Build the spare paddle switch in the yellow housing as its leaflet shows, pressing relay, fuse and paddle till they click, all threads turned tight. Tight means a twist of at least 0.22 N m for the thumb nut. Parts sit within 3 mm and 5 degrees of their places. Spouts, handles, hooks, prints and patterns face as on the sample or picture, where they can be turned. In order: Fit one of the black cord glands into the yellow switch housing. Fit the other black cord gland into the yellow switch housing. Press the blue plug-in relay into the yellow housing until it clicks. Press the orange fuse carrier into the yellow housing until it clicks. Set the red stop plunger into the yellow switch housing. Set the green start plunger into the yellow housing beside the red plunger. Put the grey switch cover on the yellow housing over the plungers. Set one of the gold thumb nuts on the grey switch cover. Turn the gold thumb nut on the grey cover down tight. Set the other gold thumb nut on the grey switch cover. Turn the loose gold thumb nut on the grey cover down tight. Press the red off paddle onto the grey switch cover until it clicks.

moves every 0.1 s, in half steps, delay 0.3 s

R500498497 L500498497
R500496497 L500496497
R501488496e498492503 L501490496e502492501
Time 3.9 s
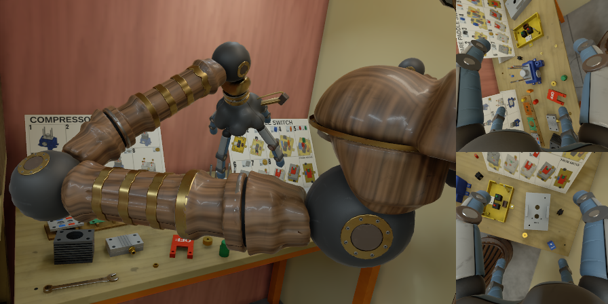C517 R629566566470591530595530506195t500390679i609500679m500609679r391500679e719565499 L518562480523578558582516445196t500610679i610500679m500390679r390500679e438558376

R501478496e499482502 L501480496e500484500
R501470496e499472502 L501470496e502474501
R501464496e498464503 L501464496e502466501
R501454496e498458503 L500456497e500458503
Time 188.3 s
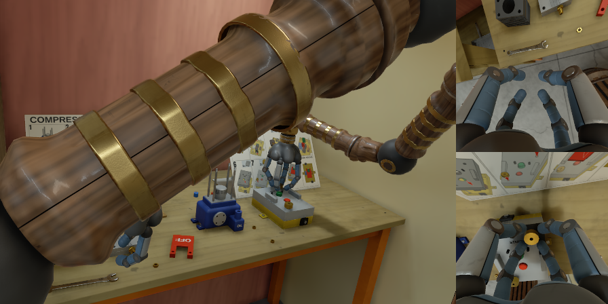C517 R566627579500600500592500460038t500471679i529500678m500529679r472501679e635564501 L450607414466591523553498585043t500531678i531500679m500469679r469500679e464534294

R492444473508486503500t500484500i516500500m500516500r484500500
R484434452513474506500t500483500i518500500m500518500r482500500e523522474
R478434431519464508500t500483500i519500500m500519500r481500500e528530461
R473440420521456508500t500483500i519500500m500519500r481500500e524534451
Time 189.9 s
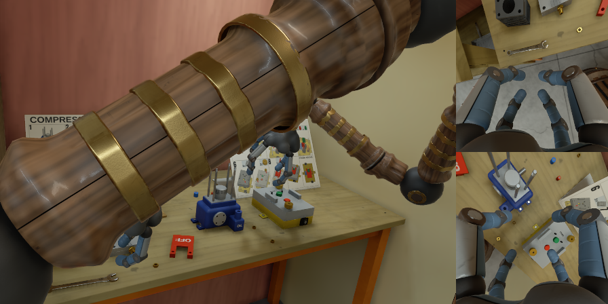C517 R539594527474593527573501568109t500436679i564500678m500564679r435500679e646577481 L450607413467591523553498585043t500531678i531500679m500469679r469500679e464534294

R448510439505452489500e469476544
R444518441502450487500e458472546
R441526444501450484500e449468548
R441530444501450484500e441468546
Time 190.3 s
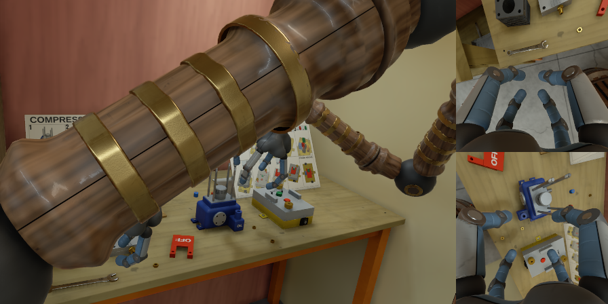C517 R529594514472593524547491588109t500436679i564500678m500564679r435500679e644574486 L450607413466591523553498585043t500531678i531500679m500469679r469500679e464534294

R440532446501450484500e434466542
R439536448500450483500e428464537
R438540452500450483500e419462531
R436546455497448483500e414462525
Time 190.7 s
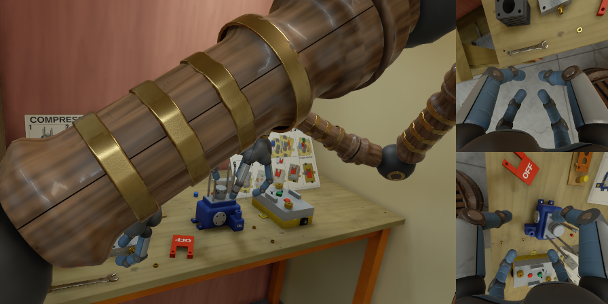C517 R514602500478596515504485599109t500436679i564500678m500564679r435500679e629565499 L450607413466591523553498585043t500531678i531500679m500469679r469500679e464534294

R433552460497448483500e410462517
R432556465497448483500e404462508
R434564466494450484500e405464497
R437568468495452487500e405468485
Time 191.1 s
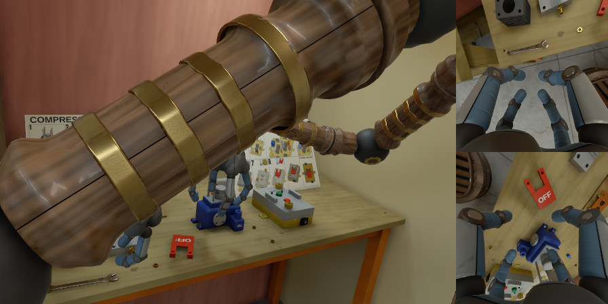C517 R501611491486599508469488594109t500436679i564500678m500564679r435500679e615559504 L450607413466591523553498585043t500531678i531500679m500469679r469500679e464534294

R447570475494458491500e418476477
R459568481495468494500e434486473
R477554491497482498500
R492536497500492500500
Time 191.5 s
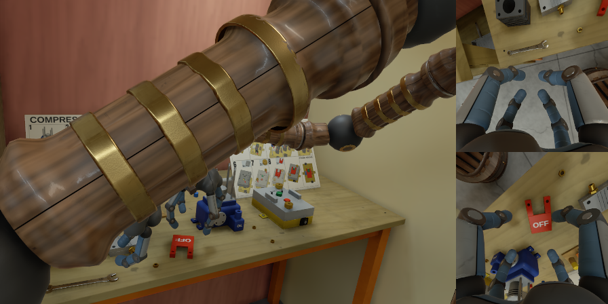C517 R487625483497600502435497576109t500436679i564500678m500564679r435500679e594551504 L450607413466591523553498585043t500531678i531500679m500469679r469500679e464534294

R500516500
R504504501
R504498501499500502500
R503498500
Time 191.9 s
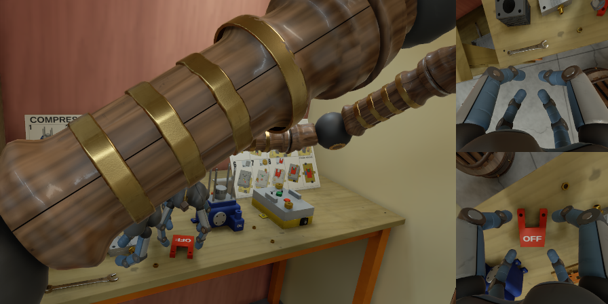C517 R482636481501600500426500567109t500436679i564500678m500564679r435500679e584549499 L450607413466591523553498585043t500531678i531500679m500469679r469500679e464534294

hold
R503500500
R502508501
R502518501
R502524501
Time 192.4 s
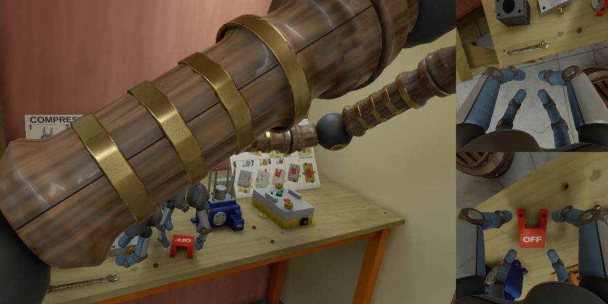C517 R482636481500600500426500567109t500436679i564500678m500564679r435500679e584550499 L450607413466591523553498585043t500531678i531500679m500469679r469500679e464534294

R503524500t500503500i498500500m500497500r503500500
R503520500t500505500i495500500m500495500r505500500
R503516500t500505500m500495500
R503508500t500505500i496500500m500495500r505500500
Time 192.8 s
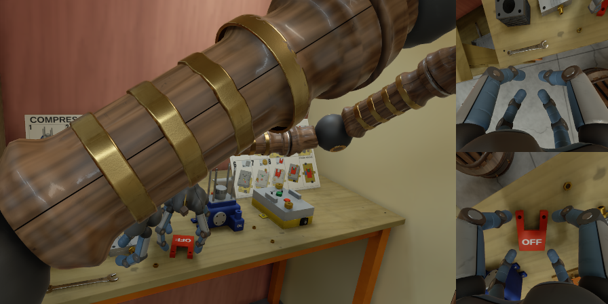C517 R481640482500600500426500567109t500436679i564500678m500564679r435500679e583551497 L450607413466591523553498585043t500531678i531500679m500469679r469500679e464534294

Rt500504500i496500500m500496500r505500500
R504498501t500505499i493500499m500492499r508500499
Rt500510497i485500497m500485496r515500497
Rt500515496i479500495m500478494r520501495
